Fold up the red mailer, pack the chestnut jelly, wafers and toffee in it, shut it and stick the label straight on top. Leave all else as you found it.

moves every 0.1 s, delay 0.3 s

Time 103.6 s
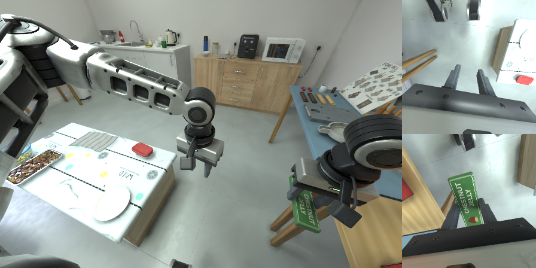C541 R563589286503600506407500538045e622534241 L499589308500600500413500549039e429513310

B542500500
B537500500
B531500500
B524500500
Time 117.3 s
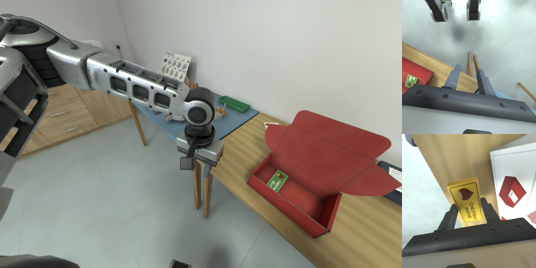C541 R646605218518597484568500574053e606535164 L499589308500600500413500549039e430513314

R458496549500475501500
R459496549500475501500
R459497548500475501500
R459497549501475500500
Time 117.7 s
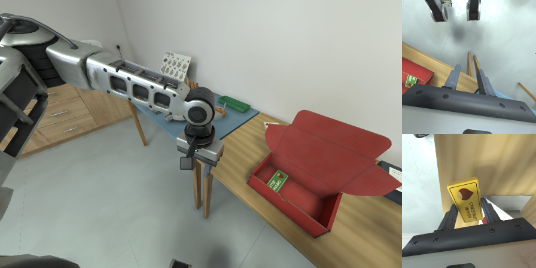C541 R630604237523597490539500592053e611535170 L499589308500600500413500549039e430513313

R459497550501475500500
R462497552500475501500
R465498554500475501500
R467500555500475500500
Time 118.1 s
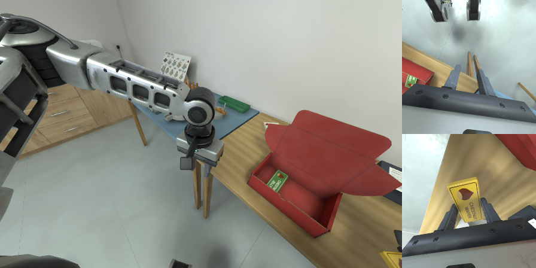C541 R610602261525597501497500600053e625535196 L499589308500600500413500549039e430513314

R468500556501475500500e499498563
R468500556501475500500e493496560
R470499554500476500500
R476500541500481500500
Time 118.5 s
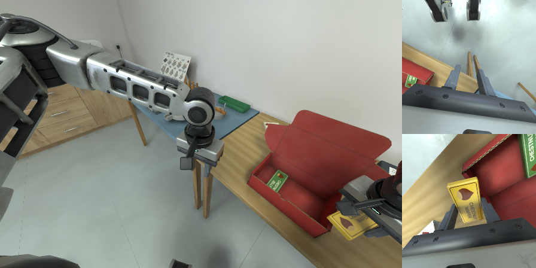C541 R597602282523597508464501593053e628536217 L499589308500600500413500549039e430513313

R484500527501487501500
R493499513
R498499504
R500500500500500500500
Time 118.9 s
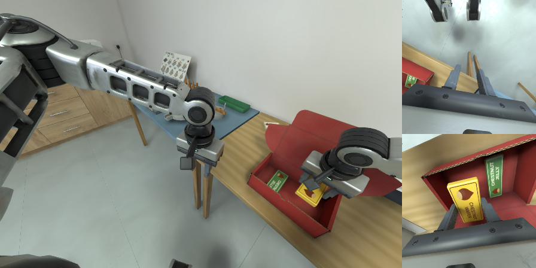C541 R586602302519597515437501577053e624535241 L499589308500600500413500549039e430513313

hold
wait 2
R501508499
R501517499
R500527499
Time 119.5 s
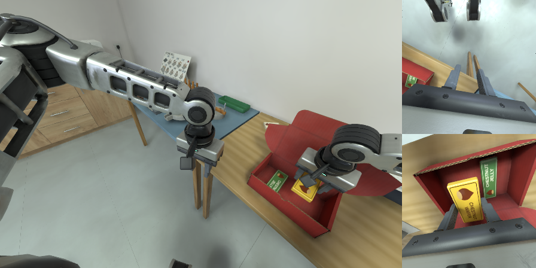C541 R585602305518597516434500575053e623535244 L499589308500600500413500549039e430513313

R500534500
R500537500e496511507
R500535500
R500525500
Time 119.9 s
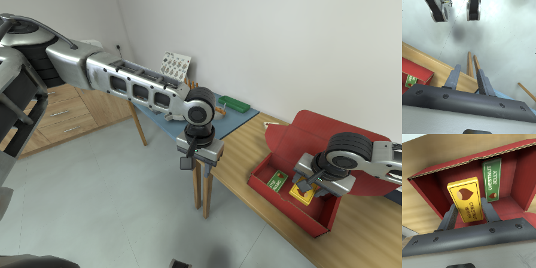C541 R585609304518597516434500576053e622538244 L499589308500600500413500549039e430513313

R500515499
R500506500
hold
hold
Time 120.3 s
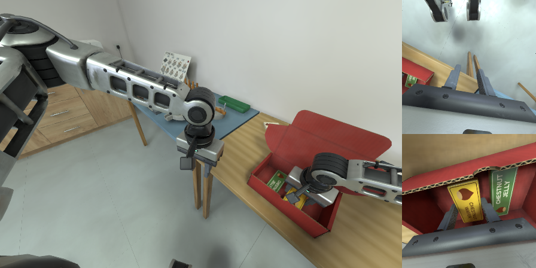C541 R585623304518597516434500576053e621543247 L499589308500600500413500549039e430513313

R500500500500500500513
hold
hold
hold
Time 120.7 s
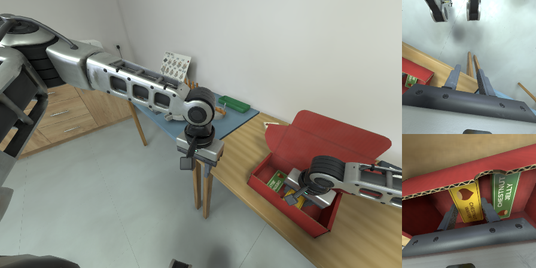C541 R585625304518597516434500575055e621544247 L499589308500600500413500549039e430513313

R500499500
R500491500
R500481500
R500470500
R500462500
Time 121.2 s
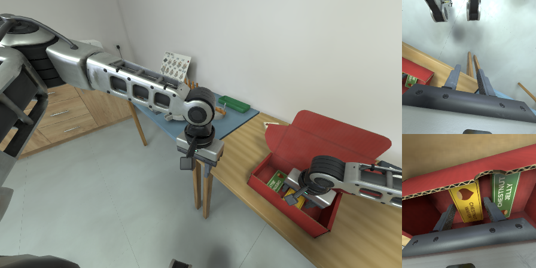C541 R585624304518597516434500575066e621544247 L499589308500600500413500549039e430513313

R500456500
R496455497500498501500
R478464481498486507500e506485485 Le501500500
R459475464496473514500e509490477
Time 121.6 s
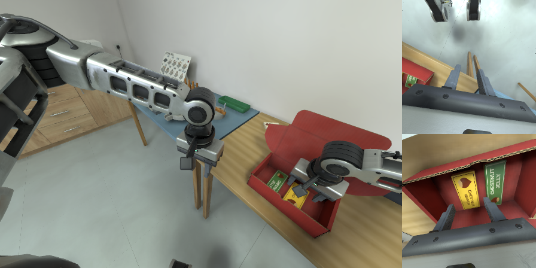C541 R585607304518597516434500575066e622538244 L499589308500600500413500549039e430513313

R450480455495468517500e507495475 Le500500500
R451482454495468518500e504498480
R459485462496473515500e503500486
R470489473497481511500e502498492
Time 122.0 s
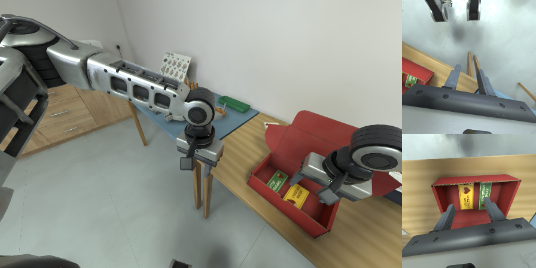C541 R573596294500599515417492556066e625534238 L499590308500600500413500549039e430513314

R484495486498490506500
hold
R499500499
hold
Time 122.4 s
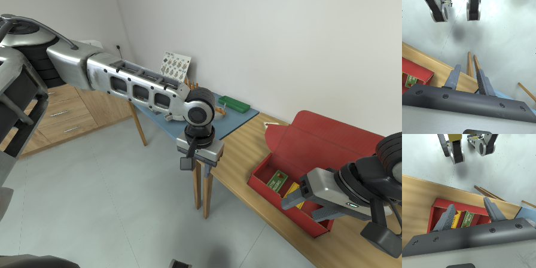C541 R557589279477597507406476524066e626533231 L499589308500600500413500549039e430513314

B500500501
B500500506
B500500516
B500500528
L499500500 B500500539
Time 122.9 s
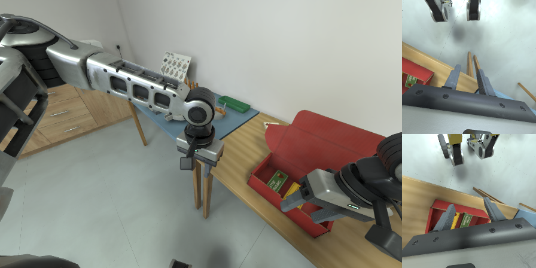C541 R557589279477597506406476524066e626533232 L499589308500600500413500549039e430513313

R499500501 B500500549
B500500558
R500500500500499500500 B500500565
R500500500 L499500500 B500500571
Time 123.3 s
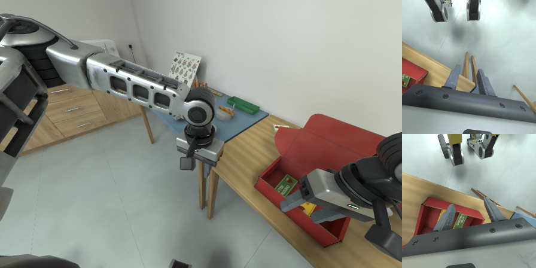C541 R557589279477597506406476524066e626533231 L498589308500600500413500549039e430513313

B500500575
B500500577
B500500577
B500500576
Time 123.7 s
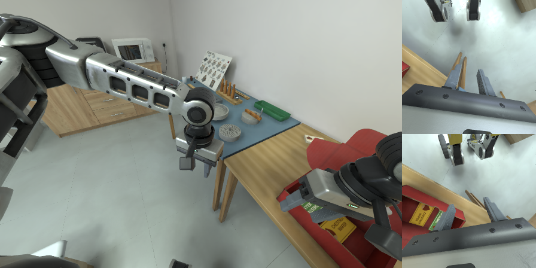C541 R557589279477597506406476523066e626533232 L498589308500600500413500549039e430513313

B500500573
B500500567
B500500560
B500500552
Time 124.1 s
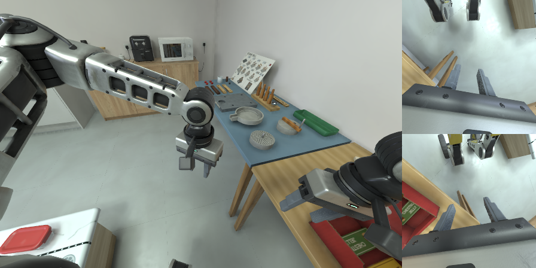C541 R557589279477597506406476523066e626533232 L498589308500600500413500549039e430513313

L501500500 B500500543
B500500533
B500500521
B500500509
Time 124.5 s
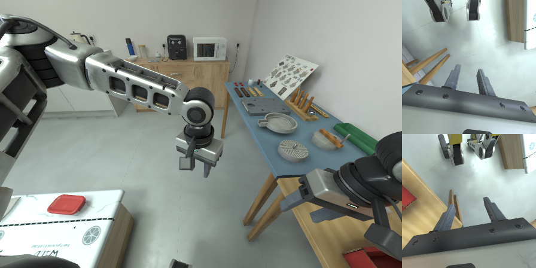C541 R557589279477597506406476523066e626533232 L498589308500600500413500549039e430513313

R501500499500501500500 L501500500 B503500497
B509500484
B517500470
B524499457
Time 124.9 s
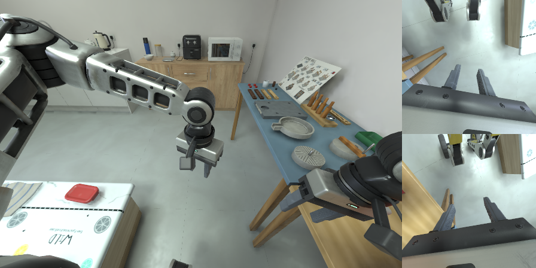C541 R557589279477597506406476523066e626533232 L498589308500600500413500549039e430513313

B530498446
R501500500 L501500500 B535498437
B539498431
L501500500 B541497428
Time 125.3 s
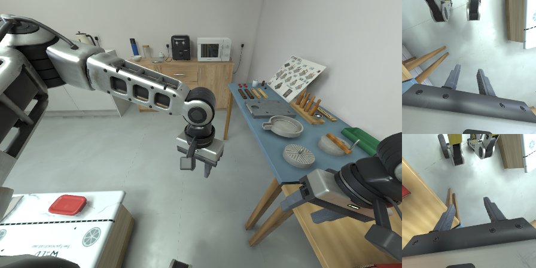C541 R557589279477597506406476524066e627533230 L499589308500600500413500549039e433513317

B541497426
B540497427
R500500499 B538498431
B535498438
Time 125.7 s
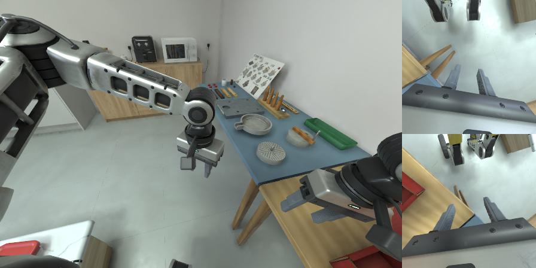C541 R557589279477597506406476524066e627533229 L499589308500600500413500549039e434513317

B530498447
B523499458
B516500470
R499500500 B509500483
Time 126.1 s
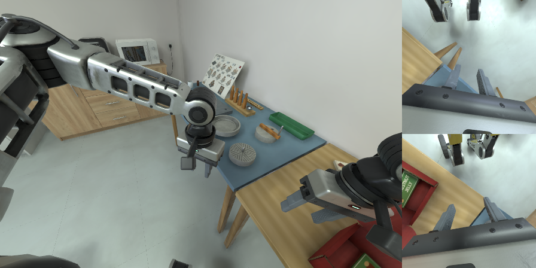C541 R557589279477597506406476524066e627533230 L499589308500600499413500549039e433513316

L498500500 B503500493
B500500494
B499500488
B500500480
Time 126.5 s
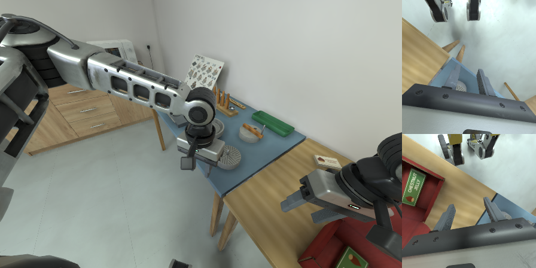C541 R557589279477597506406476524066e626533231 L499589308500600499413500549039e430513313

L501500500 B500500472
L501500500 B500500465
B500500458
B501500452
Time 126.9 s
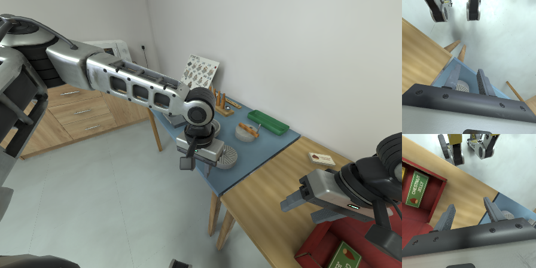C541 R557589279477597506406476524066e626533230 L498589308500600500413500549039e431513314

B501500446
B500500441
R500500499 B500500436
B500500432
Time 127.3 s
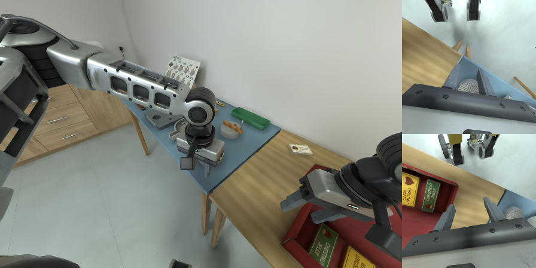C541 R557589279477597506406476524066e626533231 L499589308500600500413500549039e430513314

L501500500 B500500428
B500500424
B500500421
R501500500 B500500419
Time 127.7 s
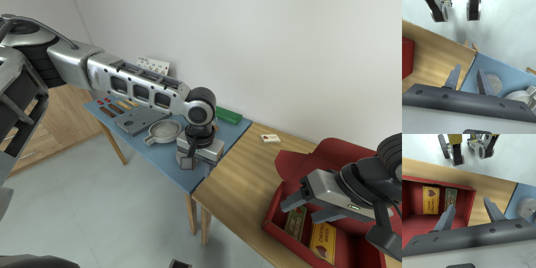C541 R557589279477597506406476524066e626533231 L499589308500600500413500549039e430513314

B500500418
B500500417
B500500417
B500500417
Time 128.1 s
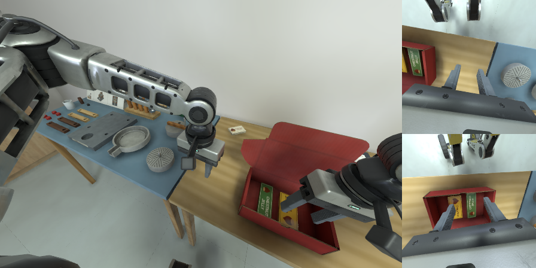C541 R557589279477597506406476524066e627533227 L499589308500600500413500549039e434513316

B500500419
B500500421
B500500423
B500500426
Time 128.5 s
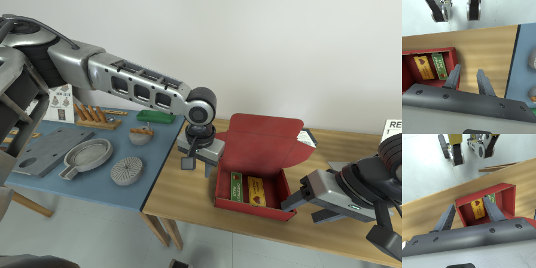C541 R557589279477597506406476524066e626533231 L499589308500600500413500549039e430513314

B500500430
B500500434
B500500439
B500500444
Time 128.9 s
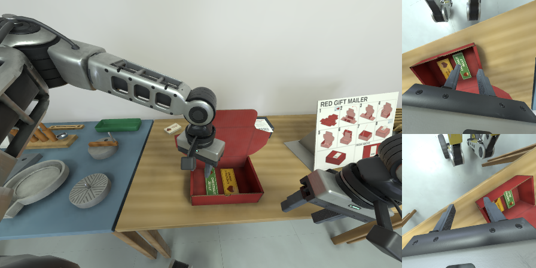C541 R557589279477597506406476524066e626533231 L499589308500600500413500549039e430513314

R499500500 B500500450
L499500500 B500500456
B500500463
B500500470
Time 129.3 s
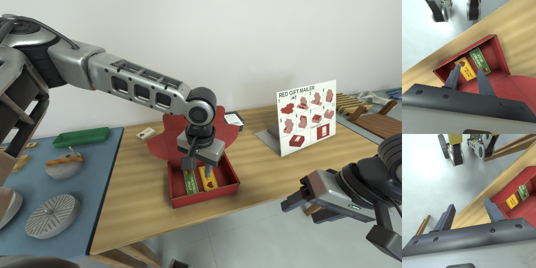C541 R557589279477597506406476524066e626533229 L499589308500600500413500549039e432513315

B500500476
B500500483
R499500501 L499500500 B500500491
hold
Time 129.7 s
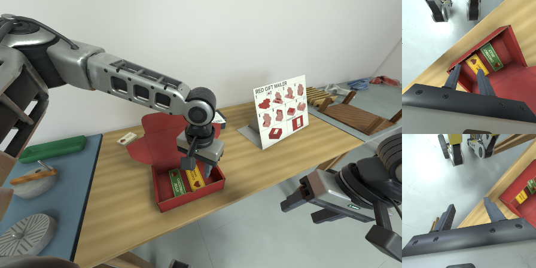C541 R557589279477597506406476524066e626533230 L499589308500600500413500549039e431513314

hold
hold
hold
L484500498501500499500
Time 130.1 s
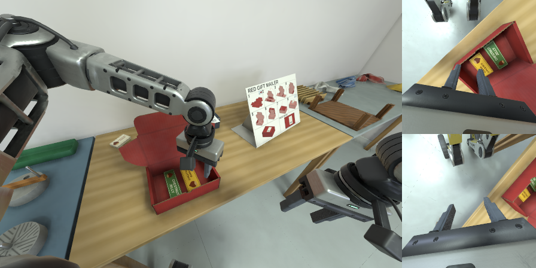C541 R557589279477597506406476524066e626533231 L498589308500600500413500549039e430513313

L465500495502499499540
L449500493503499499540
L440500492502499499540
L435500492498499499540e430511458
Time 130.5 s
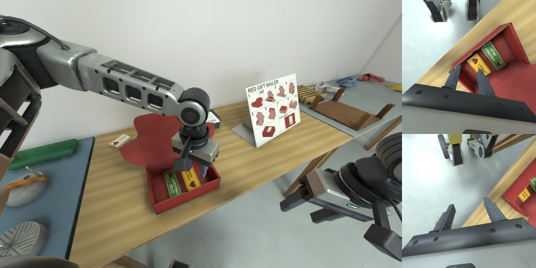C541 R556589279477597506406476524066e626533231 L493589308500600501413500549039e427513313

L434500492495499499540
L435500491493500498540
L435500491494500496534
L439500492497500495500
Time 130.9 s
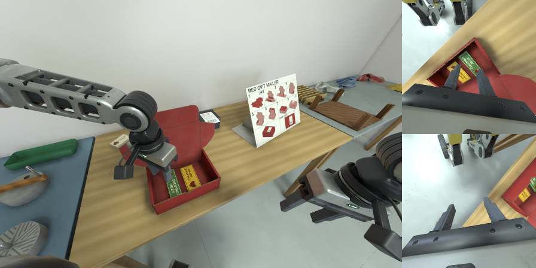C541 R557589279477597506406476524066e626533231 L467589305503600501412502547039e400516300

L443501494501500494500
L443503505509499496500
L440506518517497500500
L446509534517496502500
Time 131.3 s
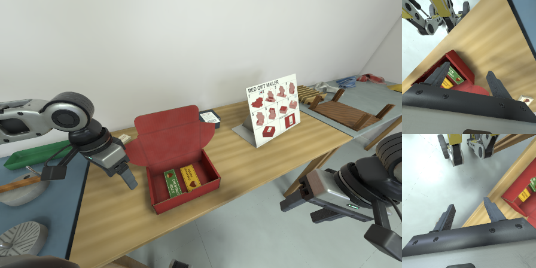C541 R557589279477597506406476524066e626533231 L441589301511599495413512547086e376533269

L458512549514497502500
L469514560510498502500
L475514563507498500500
L477513564506498499500
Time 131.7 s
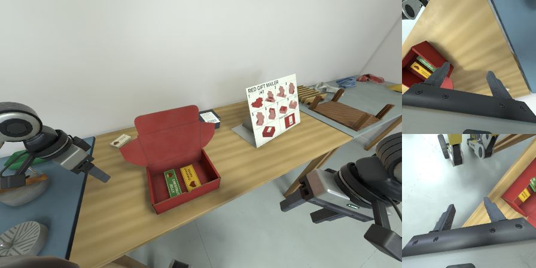C541 R557589279477597506406476524066e626533232 L416593315513597519411503545086e372547243

L478513565506499499500
L479513565505499499500
L480513565505499498500
L480514564505499498500
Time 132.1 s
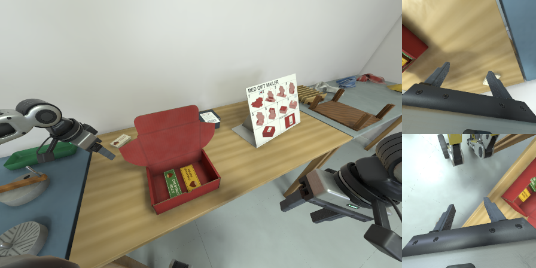C541 R557589279477597506406476524066e626533231 L407598338513595527410501543086e372541255

L480514564506499499500
L483511556505499499500
L488508543504499499500
L493504526
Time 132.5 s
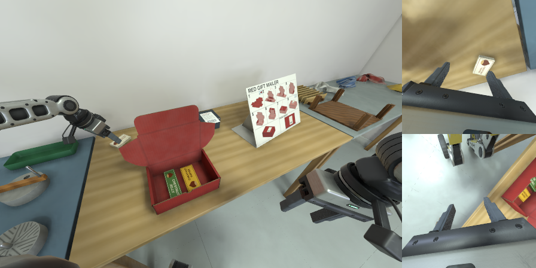C541 R557589279477597506406476524066e626533231 L399605365516593532409501542086e378532277

L498501511
hold
hold
hold
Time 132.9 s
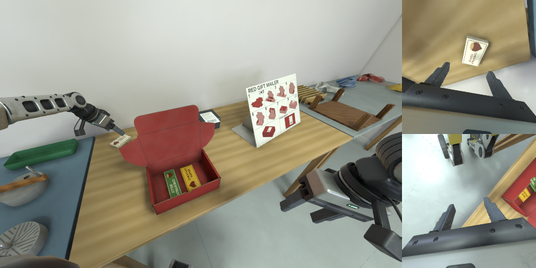C541 R557589279477597506406476524066e626533231 L394608380517592536409500541086e389534292

L500500501
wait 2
L499511500
L499523501
L498533501
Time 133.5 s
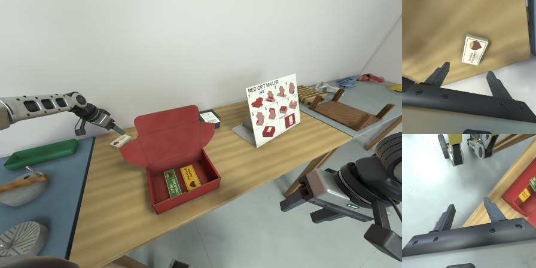C541 R557589279477597506406476524066e626533231 L394608381517591537409500541086e389534293

L498535500
L498528500
L499518500
L499508500
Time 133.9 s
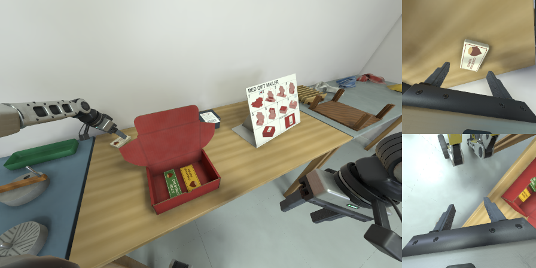C541 R557589279477597506406476524066e626533231 L393617381517592537409500541086e391538295

hold
L500500500
L500500500500500500460
L500500500500500500460
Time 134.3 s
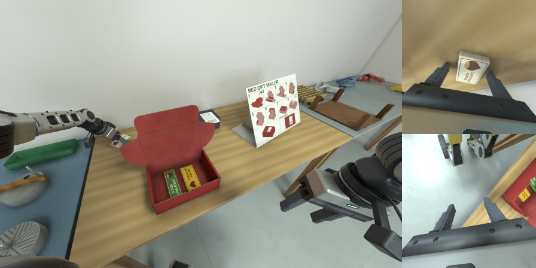C541 R557589279477597506406476524066e626533231 L393625381517591537409500541086e394544297

L500500500500500500460
L500500500500500500460
L500500500500500500490
L500500500500500500490
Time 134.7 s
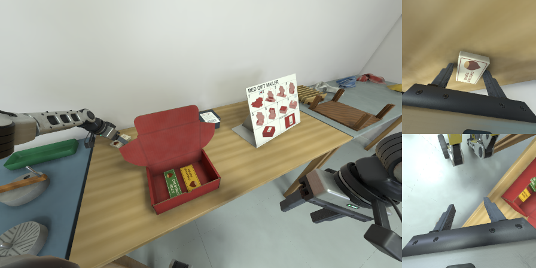C541 R557589279477597506406476524066e626533231 L393625381517591537409500541056e394544297

L500500500500500500490
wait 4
L500487499
L500472496500499500500
L501457485498498500500
L502452472496497500500
L505461456494494501500
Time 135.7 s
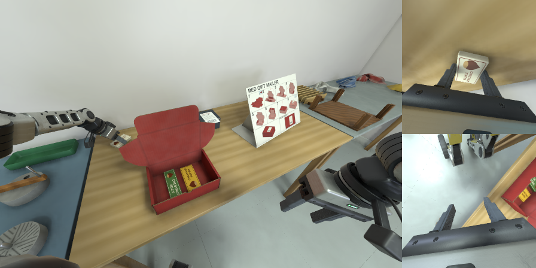C541 R557589279477597506406476524066e626533231 L393623381517592537409500541056e393542296

L508474444492492501500
L512484439491492501500
L515490438491492502500
L519494438491492502500
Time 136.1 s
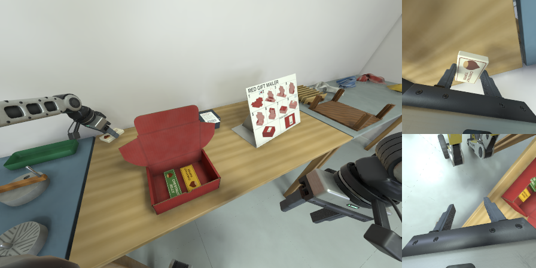C541 R557589279477597506406476524066e626533231 L394604366513594532406501535056e378533277

L522496437491492501500
L522497437490492501500
L522497438490492502500e497511470
L524497438490492502500e498512471
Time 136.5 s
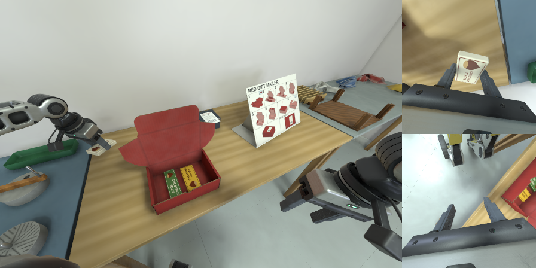C541 R557589279477597506406476524066e626533231 L400600343507597523403502524056e373536262

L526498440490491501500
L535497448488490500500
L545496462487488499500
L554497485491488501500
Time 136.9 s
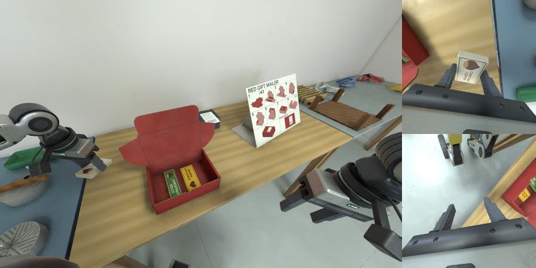C541 R557589279477597506406476524066e626533231 L410598316502599511401501512056e371541248

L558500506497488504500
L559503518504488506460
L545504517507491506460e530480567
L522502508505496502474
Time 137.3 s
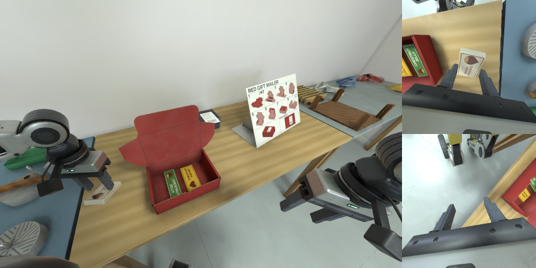C541 R557589279477597506406476524066e626533232 L428597301501600497400500494046e372538257

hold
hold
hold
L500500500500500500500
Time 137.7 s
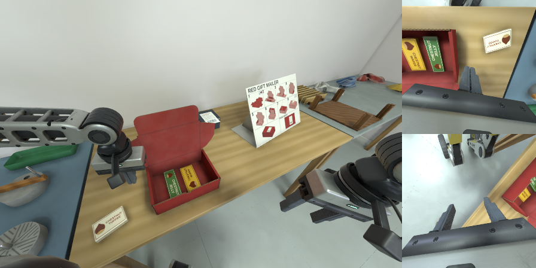C541 R556590279477597506406476524066e626533231 L446598306493600504402494482000e382530283

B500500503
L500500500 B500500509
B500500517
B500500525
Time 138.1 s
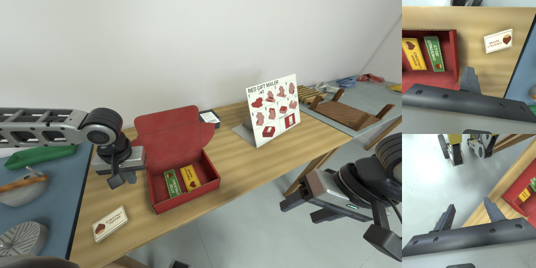C541 R557590279477597506406476524066e626533232 L446598306494600504402495481000e382530282

B500500532
L499500500 B500500539
B500500546
R499500501 B500500552
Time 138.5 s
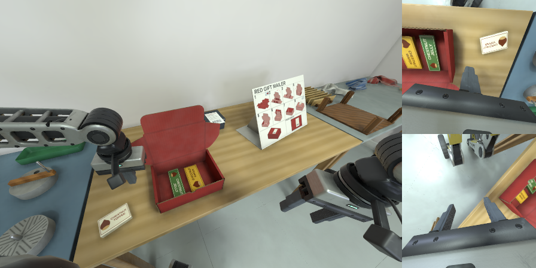C541 R557590279477597506406476524066e626533231 L446598306494600504402495481000e382530283

B500500558
B500500563
L500500499 B500500568
B500500572
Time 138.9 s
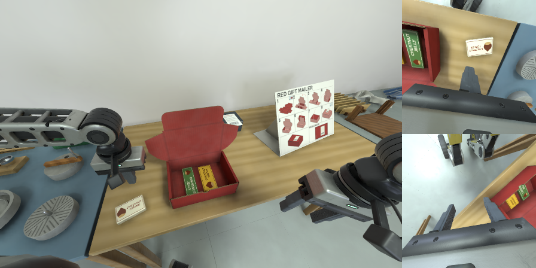C541 R556590279477597506406476524066e626533232 L446598306494600504402495481000e382531282

B500500575
L499500500 B500500578
B500500581
B500500582
